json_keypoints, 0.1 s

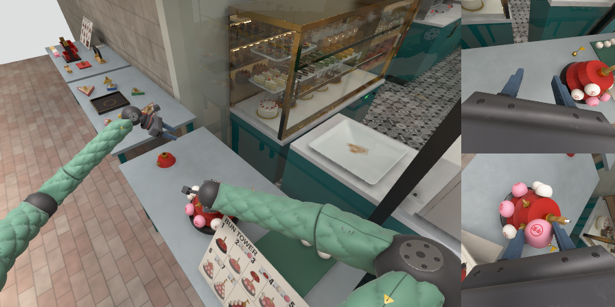R 720 114 246, 38 43 -82, 70 45 56, 55. L 916 461 289, 54 -54 -64, -71 -71 0, 56. Base. Camera 313 -254 998, 61 39 -69, 53 -85 -1
{"right": {"points": [674.5, 62.9, 344.2, 694.0, 97.4, 225.0, 746.3, 130.7, 266.5]}, "left": {"points": [850.7, 526.2, 365.5, 888.7, 434.1, 288.7, 942.6, 487.8, 288.6]}, "base": [0.0, 0.0, 0.000]}

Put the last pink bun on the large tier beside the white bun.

{"right": {"points": [646.6, 100.3, 309.7, 681.6, 133.2, 195.0, 721.9, 164.7, 234.6]}, "left": {"points": [850.7, 525.8, 365.6, 888.7, 433.7, 288.7, 942.6, 487.4, 288.7]}, "base": [0.0, 0.1, 0.000]}
